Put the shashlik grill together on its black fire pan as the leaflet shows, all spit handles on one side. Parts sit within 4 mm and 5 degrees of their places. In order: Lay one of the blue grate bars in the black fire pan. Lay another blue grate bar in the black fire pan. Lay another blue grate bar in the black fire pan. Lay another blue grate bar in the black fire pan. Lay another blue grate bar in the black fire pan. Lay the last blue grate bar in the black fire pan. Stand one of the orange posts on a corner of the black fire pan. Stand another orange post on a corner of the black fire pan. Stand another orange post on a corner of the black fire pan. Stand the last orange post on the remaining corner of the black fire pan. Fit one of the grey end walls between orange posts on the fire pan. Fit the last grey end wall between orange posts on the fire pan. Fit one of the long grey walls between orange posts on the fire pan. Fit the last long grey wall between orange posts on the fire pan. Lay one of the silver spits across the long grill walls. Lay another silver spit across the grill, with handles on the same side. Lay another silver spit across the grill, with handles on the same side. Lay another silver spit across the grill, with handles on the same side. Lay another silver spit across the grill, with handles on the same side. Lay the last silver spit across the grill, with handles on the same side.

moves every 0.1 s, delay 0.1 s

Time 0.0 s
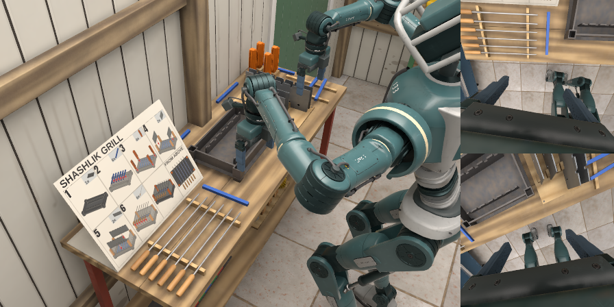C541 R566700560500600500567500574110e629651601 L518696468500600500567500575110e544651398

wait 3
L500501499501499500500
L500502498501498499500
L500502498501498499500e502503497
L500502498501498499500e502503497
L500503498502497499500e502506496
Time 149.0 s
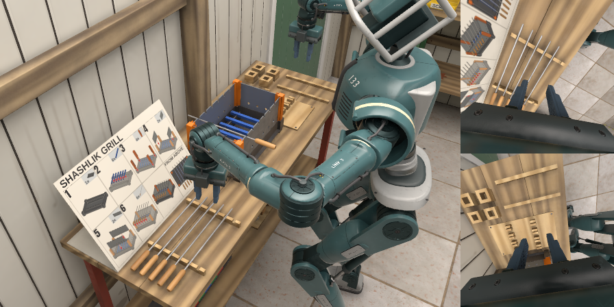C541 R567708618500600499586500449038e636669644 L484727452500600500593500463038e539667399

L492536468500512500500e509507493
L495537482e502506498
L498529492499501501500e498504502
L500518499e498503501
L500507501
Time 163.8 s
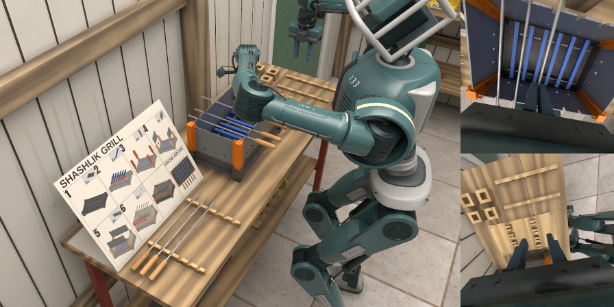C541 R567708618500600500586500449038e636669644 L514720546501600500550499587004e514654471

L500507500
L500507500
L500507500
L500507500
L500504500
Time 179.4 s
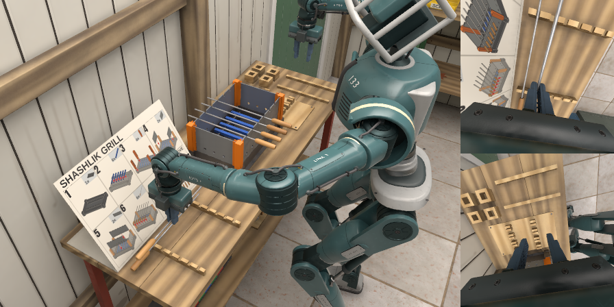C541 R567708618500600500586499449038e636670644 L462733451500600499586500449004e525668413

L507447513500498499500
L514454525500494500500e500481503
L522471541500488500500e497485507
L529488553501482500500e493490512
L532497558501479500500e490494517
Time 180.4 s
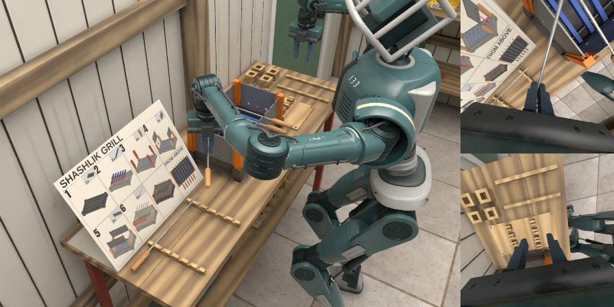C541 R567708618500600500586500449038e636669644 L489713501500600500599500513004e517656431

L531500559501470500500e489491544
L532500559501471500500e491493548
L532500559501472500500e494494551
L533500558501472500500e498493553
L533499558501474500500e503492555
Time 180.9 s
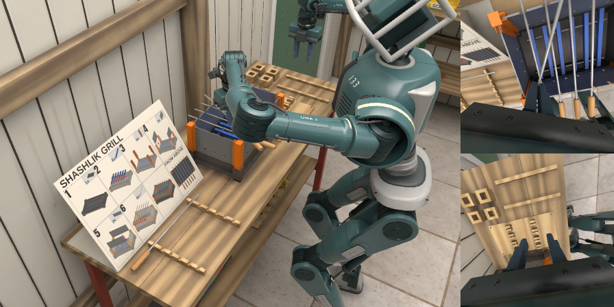C541 R567708618500600500586500449038e636669644 L507713533500600500578500563004e513652458

L532499558501477500500
L531501556500479500500
L528504551500482500500
L520508536501489500500
L511510521e507503520
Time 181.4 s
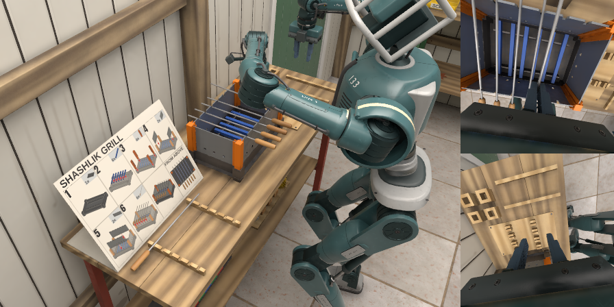C541 R567708618500600500586500449038e636669644 L523715561500600499551500586004e519652486

L504507509
hold
hold
L500500499
L500501499
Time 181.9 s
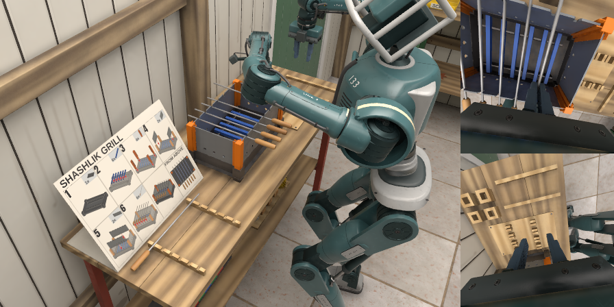C541 R567708618500600500586500449038e636669644 L524717563500600500551500586004e519652488

L499507500500499500500
L499512500
L499512500
L500508500
L500507500
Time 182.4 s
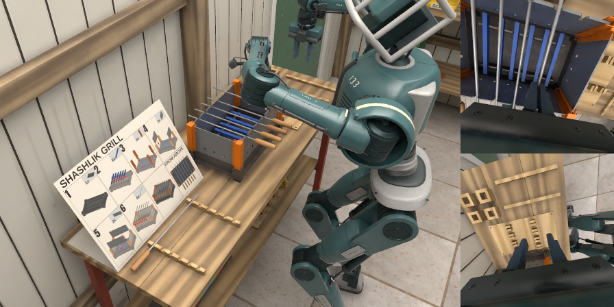C541 R567708618500600500586500449038e636669644 L524722563500600500550500586004e519655489

L500507499
L500507499
L500507500
hold
hold
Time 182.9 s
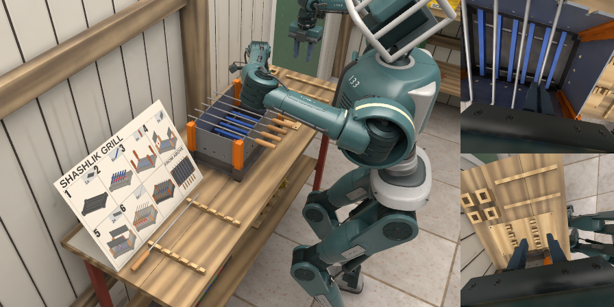C541 R567708618500600500586500449038e636669644 L524725563501600500550500586004e519657489

L500501500500500500500
hold
L500501500500500500534
hold
hold
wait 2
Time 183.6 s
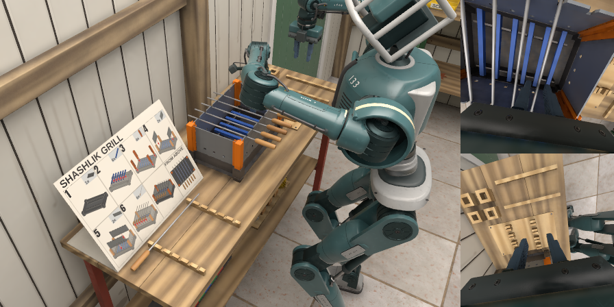C541 R567708618500600500586500449038e636669644 L524725563501600500550500586034e519657489

hold
L499498500
L498487498
L495477493500501500500
L486474478500506500500
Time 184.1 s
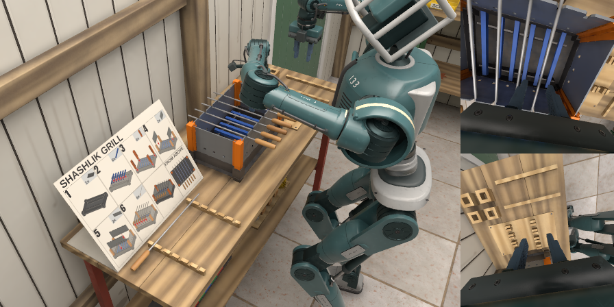C541 R567708618500600499586500449038e636669644 L523720561500600500551500586038e518655487

L476478461500511500500e490486460
L469487451500516500500
L467496447499520499500
L466500446499522499500
L466500445499524500500e497505450
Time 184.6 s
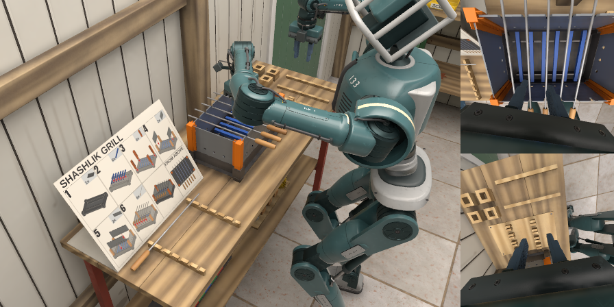C541 R567708618500600499586499449038e636669644 L506714536501600500575499566038e513653461

L466501445499526500500e501504452
L466500446499528500500e504505455
L466500446499529500500e506507458
L466500446500528500500e508507461
L465500445500528500500e510507463
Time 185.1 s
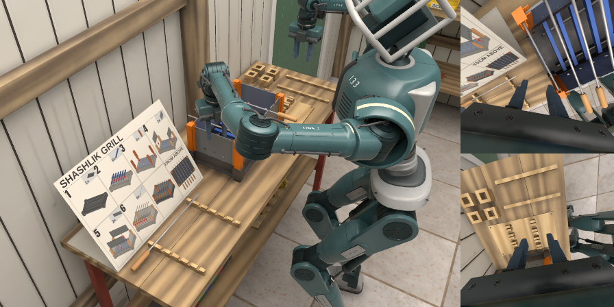C541 R567708618500600499586499449038e636669644 L488714506500600500598500520038e516656436

L466500445499529500500e510506469
L466500446499528500500e510507473
L466500446499526500500e509506478
L466500446500524500500e508505482
L466502447500522500500e506506487
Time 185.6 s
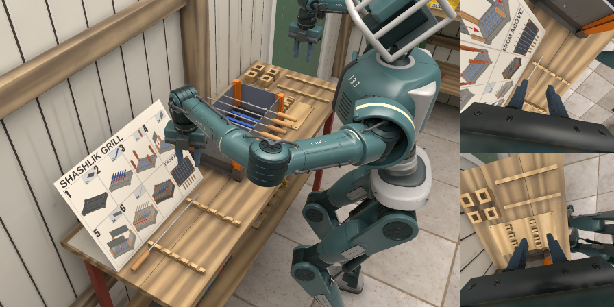C541 R567708618500600499586500449038e636669644 L468714476501600500595499470038e521660422

L468509449499520501500e504507491
L471518454499517501500e503509494
L480532468500510500500e500513498
L489544483
L495549494499501501500
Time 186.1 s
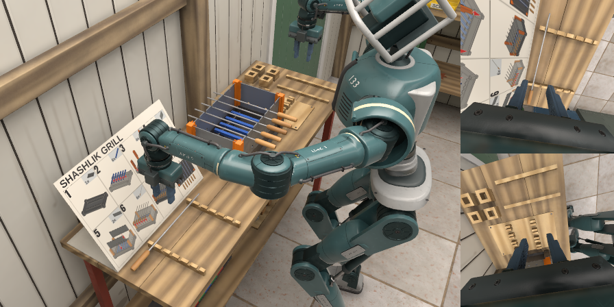C541 R567708618500600500586500449038e636669644 L456727455501600501586500449038e521666420

L499547499
L500538501
L500527501
L500514500
hold
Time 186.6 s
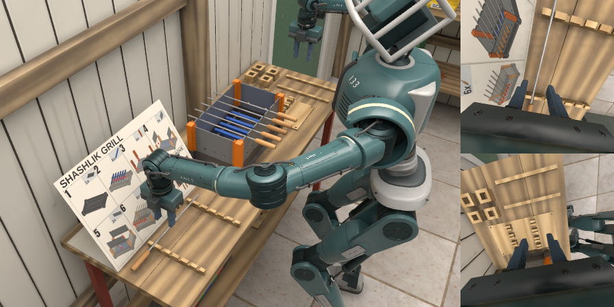C541 R567708618500600500586500449038e636669644 L455745455500600500586500448038e520674421

hold
L500499501
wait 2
L499510500500500500479
L499520500501499500500
L500523500e497507505
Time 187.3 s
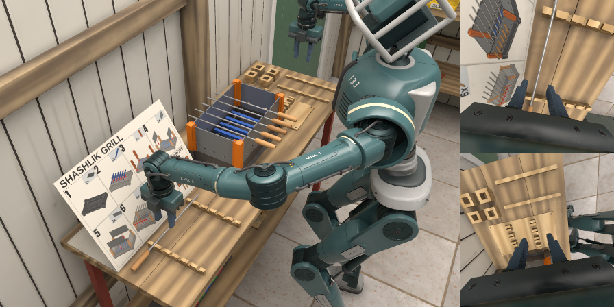C541 R567708618500600500586500449038e636669644 L455748455500600500586500448038e520676422

L500520500
L500516500
L500512500
L500506500
hold
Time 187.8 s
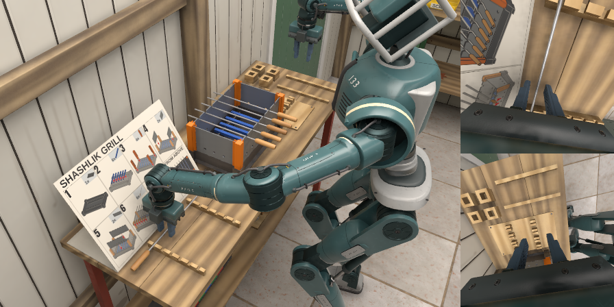C541 R567708618500600500586500449038e636669644 L455757455500600501586501449020e519679423

hold
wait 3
L500500500500500500483
hold
hold
hold
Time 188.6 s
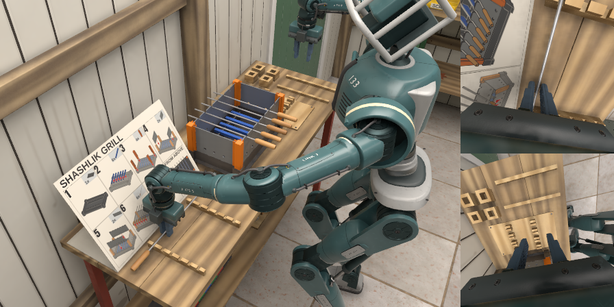C541 R567708618500600500586500449038e636669644 L455757455500600501586501449005e519679423

hold
hold
L500493500
L500480500
L499465500
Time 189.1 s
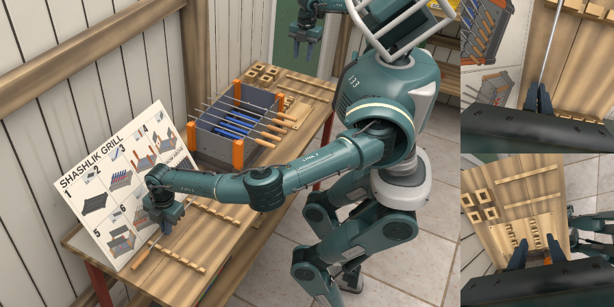C541 R567708618500600500586499449038e636669644 L455754455500600501586501449004e520677422

L500452500
Re500500499 L500446500e503476495
L500443501e503475496
L504445506500499499500e502477499
L510450515500497499500
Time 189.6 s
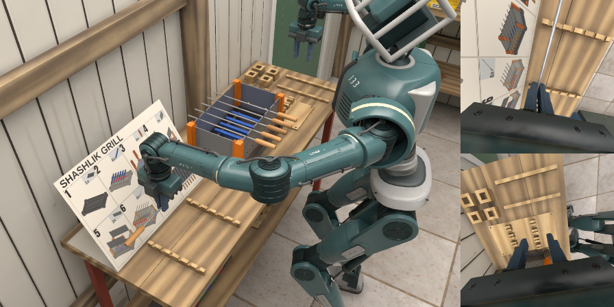C541 R567708618500600500586499449038e636669644 L456725456500600501586501450004e521665419

L518461529500493500500
L527477544500488500500
L533491553500483500500e496491509
L534497556500480500500e494493513
L534500556500479499500e491494520
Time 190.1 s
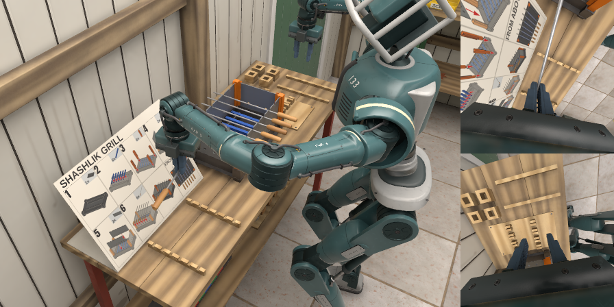C541 R567708618500600500586500449038e636669644 L471713479499600500596501473004e520659423

L534502556501477499500e490494524
L535500556501475500500e490494527
L535499555500474500500e490493531
L534500555500474500500e490493537
L534500556501473500500e492493539
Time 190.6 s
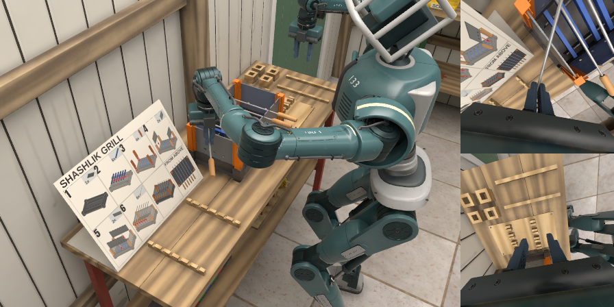C541 R567708618500600500586500449038e636669644 L490713510500600500598500519004e515655439

L535500556501473500500e494493543
L535500555501474500500e496494547
L535500555501474500500e499495550
L535500555501475500500e503494551
L534499555501477500500e507495553
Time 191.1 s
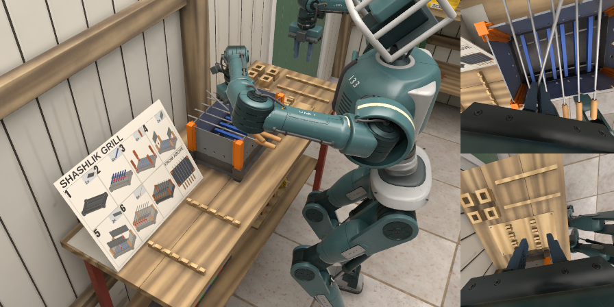C541 R567708618500600500586500449038e636669644 L509713540500600500577500563004e514652466

L534499555501479500500e511498554
L534500554501481500500e515500553
L532502551500482500500e519501551
L526506541500487500500e518502541
L517510527501494500500
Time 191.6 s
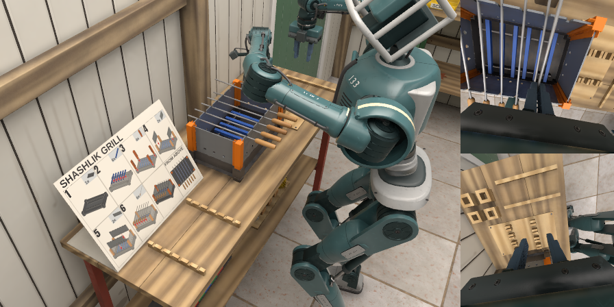C541 R567708618500600500586500449038e636669644 L527715568500600499552500586004e522652494

L508510513
L502505504
hold
L500499500
hold
L500503500
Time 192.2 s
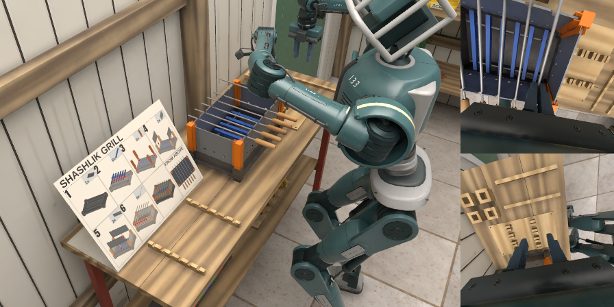C541 R567708618500600500586500449038e636669644 L529717572501600501550499586004e523653497

L499509499
L499511499499500499500
L500509500
L500508500
L500507500
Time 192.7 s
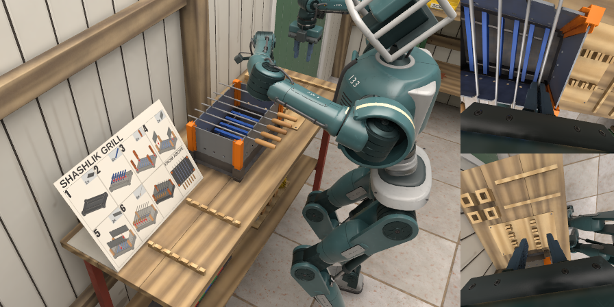C541 R567708618500600499586500449038e636669644 L529722572501600500550500586004e523656498

L500507500
L500507500
L500505500
hold
hold
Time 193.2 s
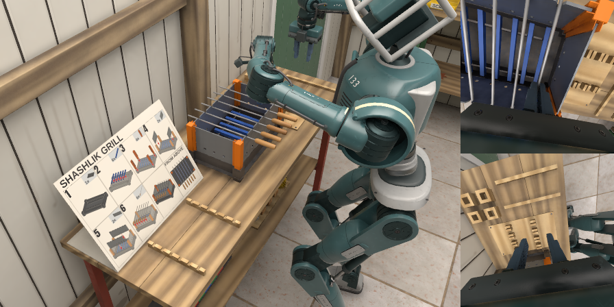C541 R567708618500600500586500449038e636669644 L529725572501600500550500586004e523658498

hold
L500500500500500500534
hold
hold
hold
hold
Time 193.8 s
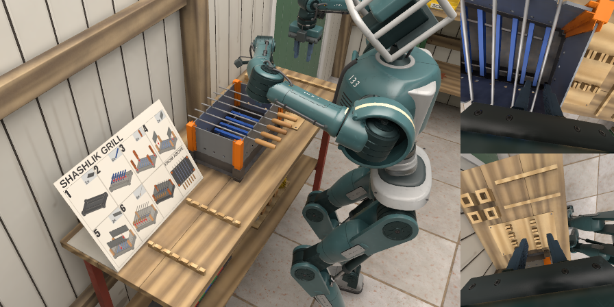C541 R567708618500600500586500449038e636669644 L529725572501600500550500586034e523658498

hold
L501494498
L502482495
L504470486e497479485
L507461472
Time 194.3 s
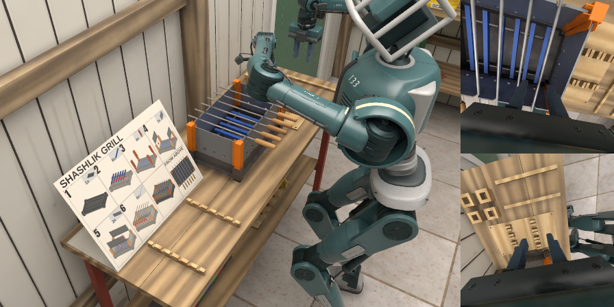C541 R567708618500600499586499449038e636669644 L530718569501600500551500586038e522653494

L510457461
L511459455
L512461454
L512463455e499477457
L510469462e502481464
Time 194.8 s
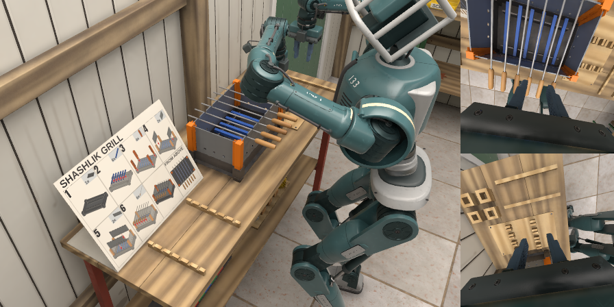C541 R567708618500600499586499449038e636669644 L536695545500600500551499586038e519639472

L508478473e502488474
L505487484
hold
hold
hold
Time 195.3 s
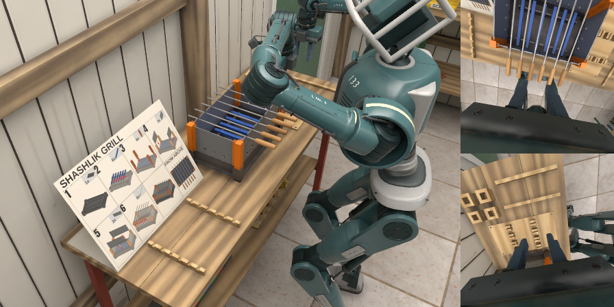C541 R567708618500600499586500449038e636669644 L538689537501600500551500586038e520636464

hold
hold
hold
hold
hold
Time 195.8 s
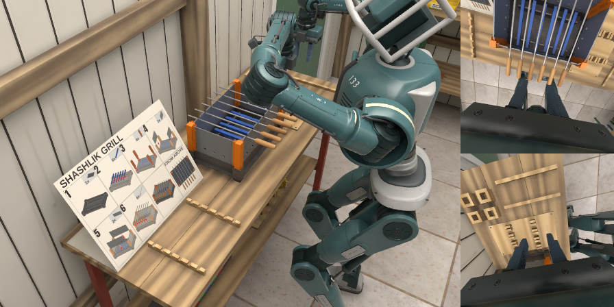C541 R567708618500600500586500449038e636669644 L538689537501600500551500586038e520636465

hold
hold
hold
hold
hold
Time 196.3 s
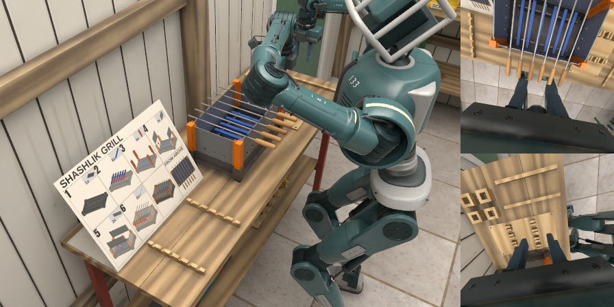C541 R567708618500600500586500449038e636669644 L538689537501600500551500586038e520636465

done
